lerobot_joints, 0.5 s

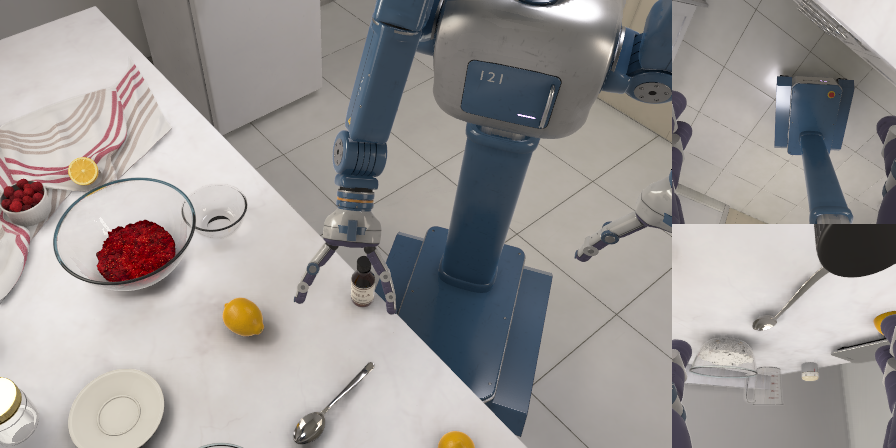R joints 148 -12 129 -24 29 -69, 576 -159 1017, 67 15 -73, -25 97 -4, 126, tips 0 -75 146, 12 74 147, -12 74 147. L joints 161 0 84 0 -76 90, 547 225 1241, 0 0 -100, 0 -100 0, 126, tips 0 75 145, 12 -74 147, -12 -74 147. Torso joints 771. Camera 1126 28 1887, -61 -23 -76, -34 94 0
{"right_j1.pos": 147.7, "right_j2.pos": -12.2, "right_j3.pos": 128.8, "right_j4.pos": -23.9, "right_j5.pos": 28.8, "right_j6.pos": -68.8, "right_grip.pos": 100, "right_thumb_x.pos": 0.0, "right_thumb_y.pos": -74.9, "right_thumb_z.pos": 145.6, "right_index_x.pos": 11.5, "right_index_y.pos": 73.7, "right_index_z.pos": 146.7, "right_middle_x.pos": -11.5, "right_middle_y.pos": 73.7, "right_middle_z.pos": 146.7, "left_j1.pos": 161.0, "left_j2.pos": 0.0, "left_j3.pos": 84.1, "left_j4.pos": -0.1, "left_j5.pos": -75.9, "left_j6.pos": 90.0, "left_grip.pos": 100, "left_thumb_x.pos": 0.0, "left_thumb_y.pos": 75.2, "left_thumb_z.pos": 145.4, "left_index_x.pos": 11.5, "left_index_y.pos": -74.1, "left_index_z.pos": 146.5, "left_middle_x.pos": -11.5, "left_middle_y.pos": -74.1, "left_middle_z.pos": 146.5, "t1.pos": 771.2}

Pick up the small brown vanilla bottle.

{"right_j1.pos": 146.8, "right_j2.pos": -13.3, "right_j3.pos": 132.6, "right_j4.pos": -26.3, "right_j5.pos": 38.2, "right_j6.pos": -67.7, "right_grip.pos": 100, "right_thumb_x.pos": 0.0, "right_thumb_y.pos": -74.9, "right_thumb_z.pos": 145.6, "right_index_x.pos": 11.5, "right_index_y.pos": 73.6, "right_index_z.pos": 146.8, "right_middle_x.pos": -11.5, "right_middle_y.pos": 73.6, "right_middle_z.pos": 146.8, "left_j1.pos": 161.0, "left_j2.pos": 0.1, "left_j3.pos": 84.1, "left_j4.pos": -0.1, "left_j5.pos": -75.9, "left_j6.pos": 90.0, "left_grip.pos": 100, "left_thumb_x.pos": 0.0, "left_thumb_y.pos": 75.2, "left_thumb_z.pos": 145.4, "left_index_x.pos": 11.5, "left_index_y.pos": -74.1, "left_index_z.pos": 146.5, "left_middle_x.pos": -11.5, "left_middle_y.pos": -74.1, "left_middle_z.pos": 146.5, "t1.pos": 771.2}
